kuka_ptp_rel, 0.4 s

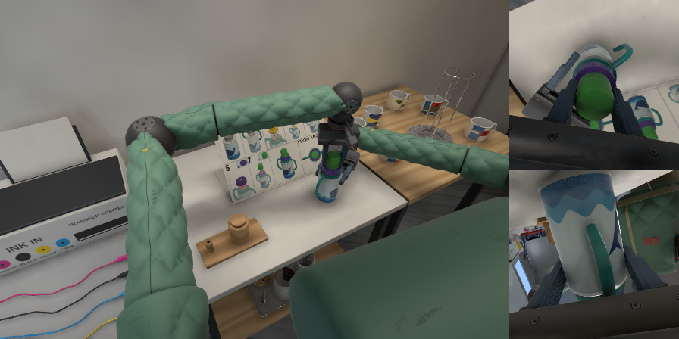R joints 82 45 -93 92 -17 94 -99, 683 -142 91, -78 60 -17, -61 -79 0, 71. L joints 98 16 -87 101 98 -93 -105, 681 -139 163, 0 0 -100, 17 99 0, 42. Torso joints 499. Base. Camera 21 143 744, 74 -4 -67, -9 -100 -3

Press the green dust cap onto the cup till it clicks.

R: GRIP(65.4)
L: PTP_REL {A1 -0.15, A2 0.06, A3 -0.09, A4 0.17, A5 -0.32, A6 0.21, A7 0.41}
L: GRIP(32.1)
